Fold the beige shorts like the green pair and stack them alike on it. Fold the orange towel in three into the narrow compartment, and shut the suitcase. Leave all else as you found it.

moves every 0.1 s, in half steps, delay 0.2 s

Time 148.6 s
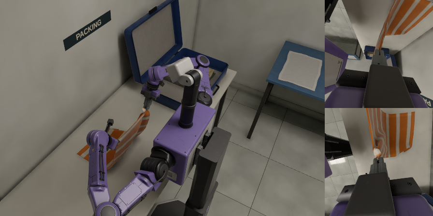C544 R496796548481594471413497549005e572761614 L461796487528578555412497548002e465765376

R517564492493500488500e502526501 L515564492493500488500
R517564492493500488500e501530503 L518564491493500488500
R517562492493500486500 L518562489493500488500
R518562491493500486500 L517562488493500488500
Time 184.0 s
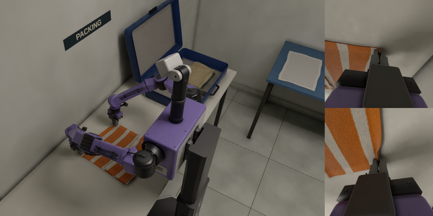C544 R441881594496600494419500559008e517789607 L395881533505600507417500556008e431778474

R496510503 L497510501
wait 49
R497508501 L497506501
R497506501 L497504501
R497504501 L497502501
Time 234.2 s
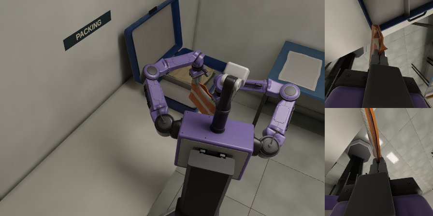C544 R604801562515598508589483543007e670735526 L578800617516598508588482543007e498743563

R498500499 B500500452
L498500499 B500500459
B500500466
B500500473
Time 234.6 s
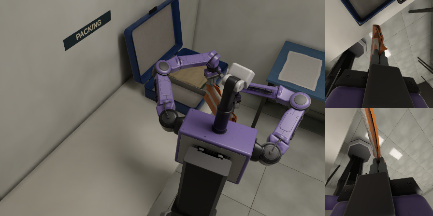C544 R619801556517598505594483528007e679735507 L601800615517598505594482528007e516743575

L497500501 B500500480
R497498501 B500500488
L496500500 B501500495
B507500499
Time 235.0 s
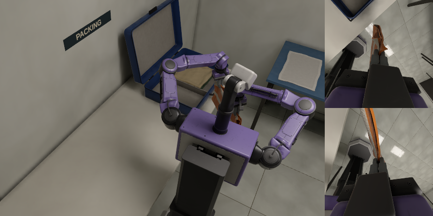C544 R624801553517598504596483522007e681735501 L610800613518598504596482523007e523743579

R497500501 B519500500
B533500500
L505504509499500502500 B545500500
B554500500
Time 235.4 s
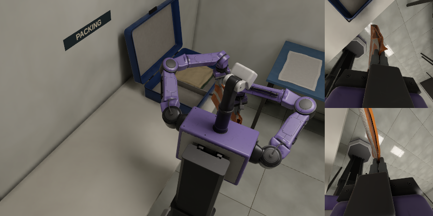C544 R626800556517598505596482522007e683735503 L611800615518598505596481522007e524743581

B562500500
B567500500
B569500500
R500500500500500500500 B568500500
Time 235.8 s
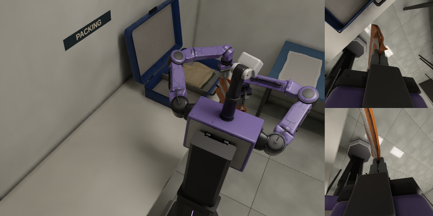C544 R638801580517598504596483522007e695735528 L624800640517598504596482523007e537743605

L502500501 B564500500
B558500500
B548500500
B537500500
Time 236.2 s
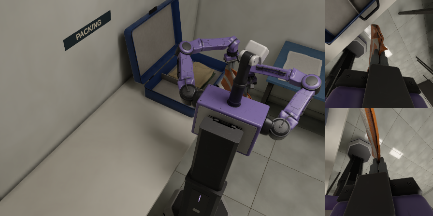C544 R651801604517598504596483522007e707735551 L637801663517598504596482523007e549743628

B525500500
B512500500
R497496492 B505500505
B505500515
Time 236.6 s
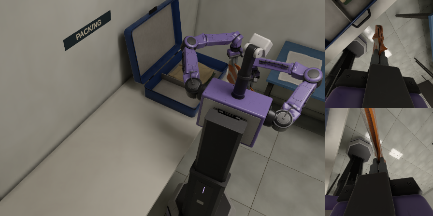C544 R656801614517599504596483522007e713735561 L642801674517598504596482523007e555743639

B512500528
R498500504 L498502504 B518501540
R499502511 L498506510 B523501551
B527502561
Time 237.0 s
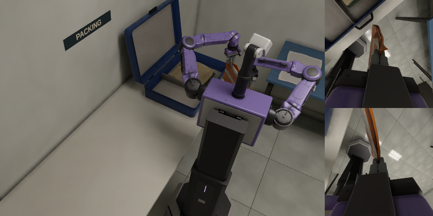C544 R653800617517598506595482527007e712735566 L636800676517598505595482527007e552743638

R496500503 L495500502 B531502568
B534502575
L496498498500498500500 B536503579
R499500502500498500500 B537503584
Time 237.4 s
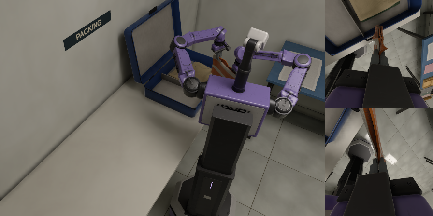C544 R640801635516598508589483543007e708735593 L613800690516598508589482543007e538743637

B538503585
R497500501 L497500501 B537503582
B536503581
B534503577
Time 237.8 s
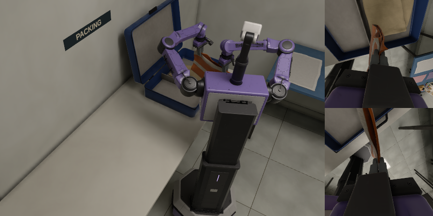C544 R620801655513598511576483562007e696735628 L580801701513598511576482563007e520743633

B532503571
B529502562
B525502552
B520501542
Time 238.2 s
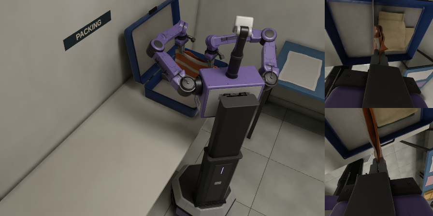C544 R597801667511598514561483577007e677735658 L548800704511598514561482578007e504743624

L505498498 B514501533
R504498495 B508501520
hold
R506498496 L505496498
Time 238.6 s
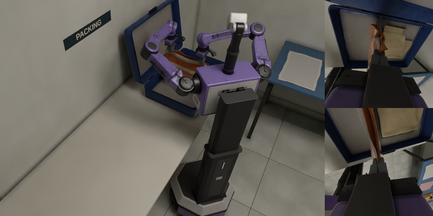C544 R584801672509598515552483584007e663735674 L532801704509598515552482584007e496743618

hold
hold
R499500502
hold
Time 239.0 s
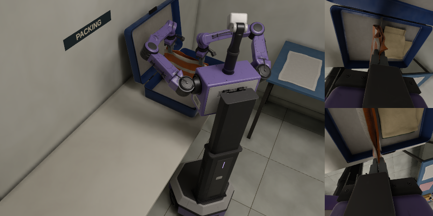C544 R584800671509598515552483584007e662735675 L532800703509598515551482584007e495743617

hold
hold
hold
hold
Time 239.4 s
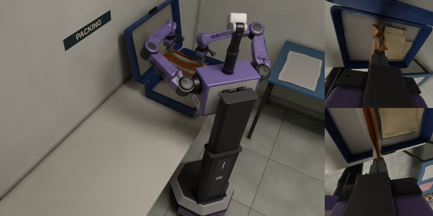C544 R584801672509598515551483584007e662735675 L532800703509598515551482584007e495743617

L500500500
hold
hold
hold
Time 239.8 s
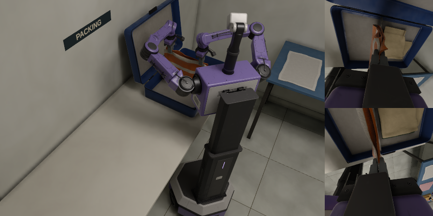C544 R584801672509598515551483584007e662735675 L532800703509598515551482584007e495743617

hold
hold
hold
hold
hold
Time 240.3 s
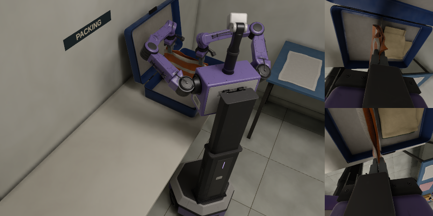C544 R584801672509598515551483584007e662735675 L532800703509598515551482584007e495743617

hold
R498526499 L498524499
R496552498 L496552498
R496574498e485538517 L493574497500498500500
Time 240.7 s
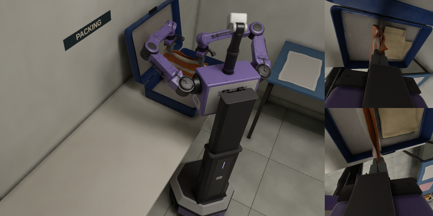C544 R584801672509598515551483584007e662735675 L532800703509598515551482584007e495743617

R496576500500498500500e484544519 L492578498
R494576499500496500500 L493578497500498500500
R496576498 L495576497500498500500
R498572499 L497572496
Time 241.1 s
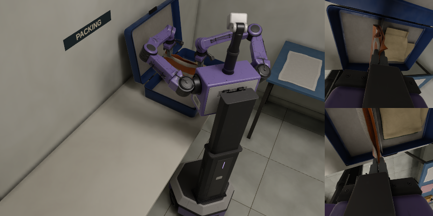C544 R583812672509598515551483584007e659742678 L531812703509598515551482584007e493749618

R500566500e490540513 L500566500
R502562501 L502562501
R500562500 L502562501
R496560489 L496562489
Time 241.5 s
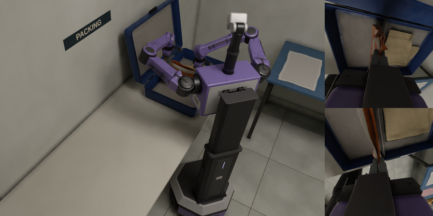C544 R583825672509598515550482585007e657748680 L530825703509598515550483585007e493754619

R490560480e471534504 L488560479
R484558468e466534502 L481558469
R481560465e464534501 L479558464
R477556459e455534497 L479558459
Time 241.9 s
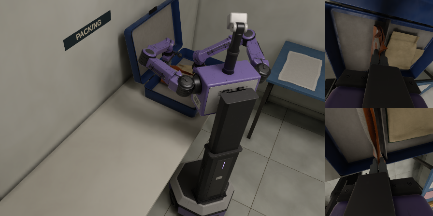C544 R582835670509598515550482585007e653754681 L529835701509598515550483585007e491758619

R475554455497498501500 L476554456
R475554451 L474554452497498501500
R473552450497500501500 L471552449
R471552449 L471552449
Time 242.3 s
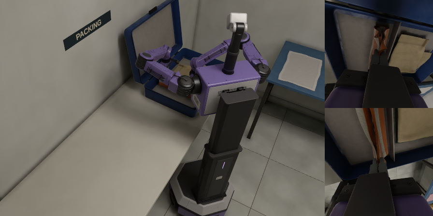C544 R578844664509598515550483585007e647758681 L526844695509598515550482585007e488761615

R471552449497500501500e455540488 L472552447497500501500
R473556450496498503500 L473556450495500502500e485520475
R473560450493500506500 L472560452491500505500e489524482
R474564452490500507500 L474566452489500506500e493528488
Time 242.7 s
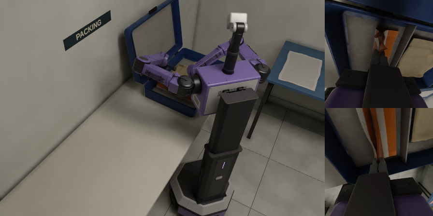C544 R573853655509599514550484585007e638763679 L521853686508599514550484585007e484764610

R474560457490500507500 L475560455490500507500
R482542467491498505500 L482542467
R492522483 L491522482496498503500
R498504495
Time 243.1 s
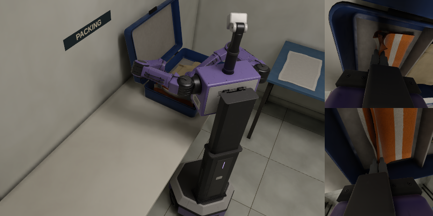C544 R568864647506599509551489585007e633773677 L516864678506599509551489585006e482768607

hold
hold
hold
hold
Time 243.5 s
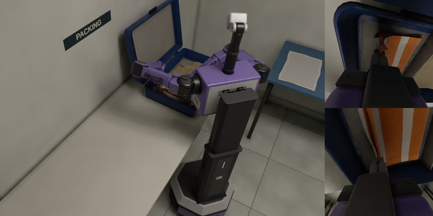C544 R567867645505600507551491586007e632775676 L515867676504600508550491586006e482769607

hold
R493516486499500502500 L494516484497500501500
R487530472496500503500 L487530472495500502500
R485536466496500505500 L485536466494500504500
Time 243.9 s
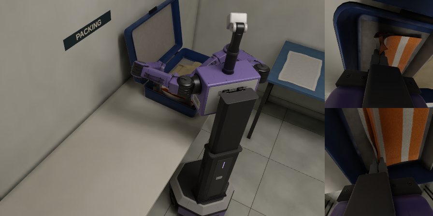C544 R567867645505600507551491586007e632776676 L515867676504600508550491586006e482769607

R488526474494500504500 L488528474494500504500
R492518483494500504500 L492518483
R497514488 L495514487495500502500
R498510490496500503500 L497510492
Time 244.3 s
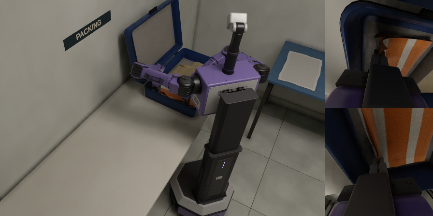C544 R565872640503600505551494586007e629779674 L512872671503600505551494586006e482770606

R498506495
hold
L501500498499500502500
hold
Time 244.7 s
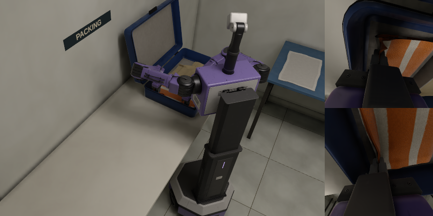C544 R565874639502600503551496586007e629781674 L512874670502600503551496586006e482771606

hold
hold
hold
R499500497500500500509 L499500497500500500510
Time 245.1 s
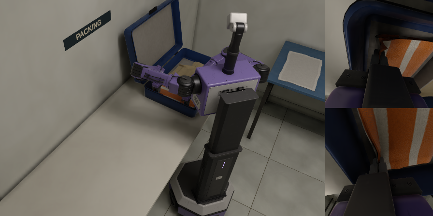C544 R564874639502600503551496586007e629781674 L512874670502600503551497586006e482770606

hold
R500500496500500500508 L499500497500500500507
L499498497
R500496496 L499496497
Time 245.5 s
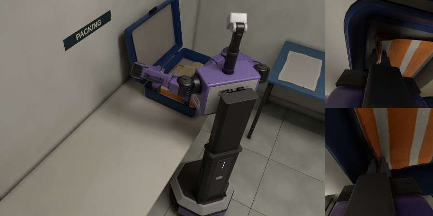C544 R564874639502600503551496586024e628781674 L512874670502600503551496586024e482770606

R499488497 L499488497
R499476497 L499478497
R501470498e505488504 L499470497
R501466498 L501466498
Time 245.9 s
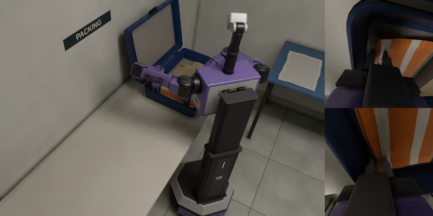C544 R564873638502600503551496586024e628780674 L512873669502600503551496586024e481770605

R502462501 L500460500
R501454503 L501454503
R501450503 L501450503
R502452501 L503452504
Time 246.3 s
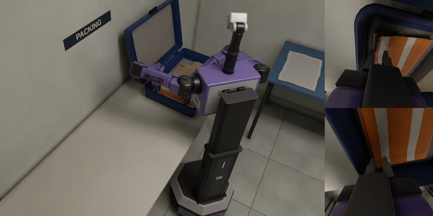C544 R564867638502600503551496586024e629777675 L512867669502600503551496586024e481767603

R502466501e508482506 L502466501
hold
hold
hold
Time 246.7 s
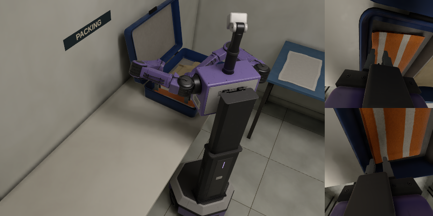C544 R565859638502600503551496586024e630772676 L512859669502600503551496586024e480764601

hold
R500478500 L500478500
R501456498 L500456500
R500438500e509462504 L502438501
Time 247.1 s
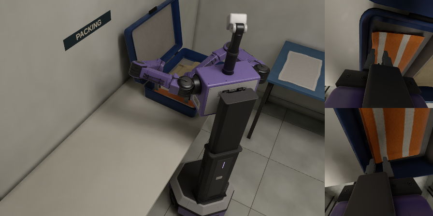C544 R565859638502600503551496586024e630771676 L512859669502600503551497586024e480764601

R504436502500500500508e514466507 L502436496500500500506
R514440513 L495440487
R527446528500500500511 L487444476500500500510
R536450541 L480450467
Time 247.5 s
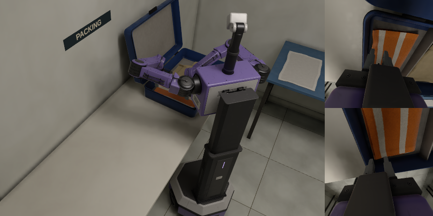C544 R565848639501600503551497586032e633765677 L512848669502600503551496586030e479759597

R543452545500500500513 L478452461500500500507
R557464553e578480523 L474464448503500499500
R572478563498500499514e595490524 L468480436506500496508
R584490570e604500522 L464492430510500493500
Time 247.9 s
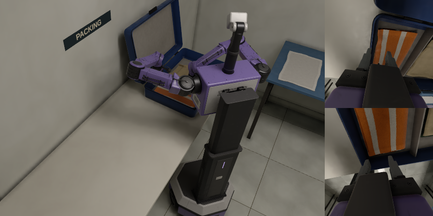C544 R571840645501600503551497586053e640760679 L508840664502600504551496586042e477758590

R587492574501500498513e611496517 L463496428512500493507
R590494573501500498500e613496509 L463496428513500491500
R590494573501500498514e612502502 L464496426512500493508
R590494573e611502494 L463496428512500493500
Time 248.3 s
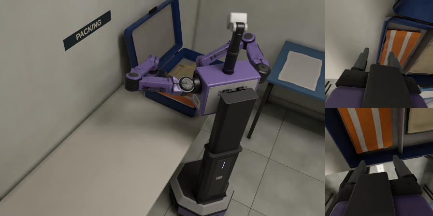C544 R585838657501600503551497586080e657759683 L502838652506599510551488585057e475764571

R590494573e612506488 L461496427512500493507
R595498566503500504500e621510477 L461496427512500493500
R598498559505500509500e636518464 L461496427512500493508
R602500552507500514500e641524449 L462496425511500494500
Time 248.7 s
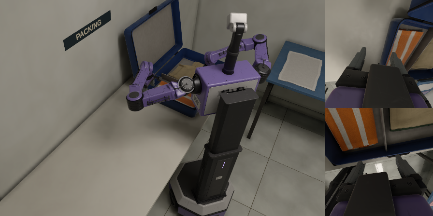C544 R602837670501600503551497586094e682760681 L495837638512597519550477584072e482782544

R602500550507500514500e641528436 L462496429511500494500
R602502550506500516500 L474498448
R602502550506500516500 L486500474504500497500
R602500550507500514500 L494500493
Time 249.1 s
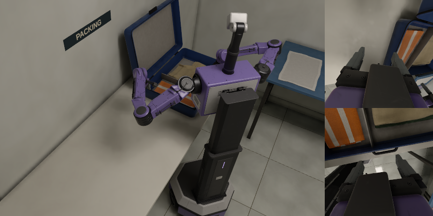C544 R618837678493600506551499586094e701763674 L489837627515595526549470582080e491789532

R602500550507500514500
R600500551508500515500
R595500547507500514500
R569500532507500510500
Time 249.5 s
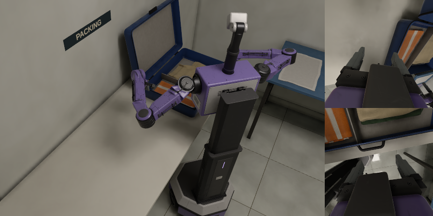C544 R637837688482598510551500586094e725768652 L488837626516595527549469582080e494790528

R536500517502500505500
hold
R499500502
hold
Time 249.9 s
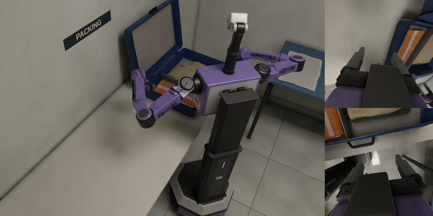C544 R646837692477596513551501586094e730771643 L488837625516595527549469582080e494790528

hold
hold
L502498501
hold
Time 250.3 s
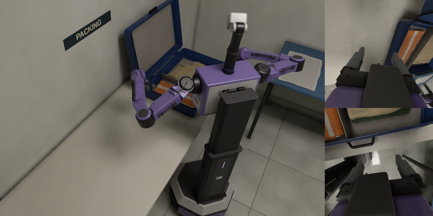C544 R646837692477597512551501586094e730771643 L488837625516595526549469582080e494790528

R498500499
hold
hold
hold
hold
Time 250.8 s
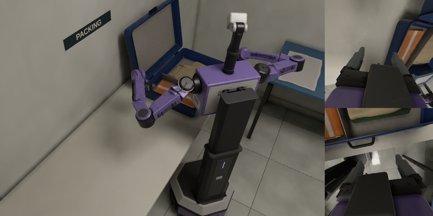C544 R646837692477597512551501586094e730771643 L488837626516595526549469582080e494790529

Le493476497
Le488456497
Le485438495
Le487442500
Le488444501
